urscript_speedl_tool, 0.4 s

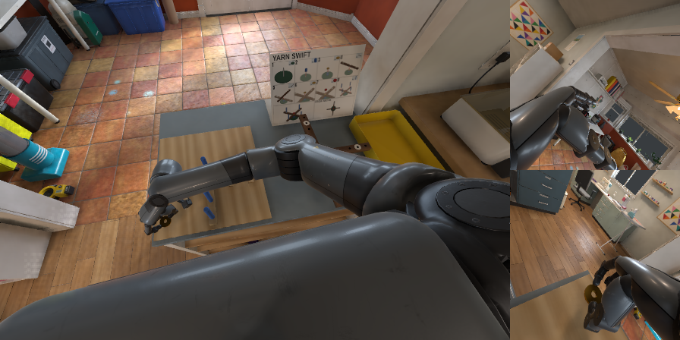R -313 648 148, -1 100 -1, -76 -1 -65, 17, tips 17 22 108, 26 69 110, 6 44 66, -13 41 59. L -537 5 204, -10 -1 100, 97 24 10, 96, tips 17 13 122, 29 -106 123, 6 -107 125, -18 -107 121. Base. Head -13 62. Camera 697, 0 88 48, 100 0 0

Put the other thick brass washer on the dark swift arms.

speedl(in_tool([0.036, -0.124, -0.144, 0.00, 0.00, 0.33]), a=5) # right
rq_move(247) # right
set_thumb([0.000, 0.000, 0.000]) # right
set_index([0.000, 0.000, 0.000]) # right
set_middle([0.000, 0.003, -0.003]) # right
set_ring([0.000, 0.002, -0.004]) # right
speedl(in_tool([0.000, 0.000, 0.000, 0.00, 0.00, 0.00]), a=5) # left
rq_move(0) # left
set_thumb([0.000, 0.000, 0.000]) # left
set_index([0.000, 0.000, 0.000]) # left
set_middle([0.000, 0.000, 0.000]) # left
set_ring([0.000, 0.000, 0.000]) # left
set_base([0.000, 0.000, 0.000])
set_head([0.00, 0.00])
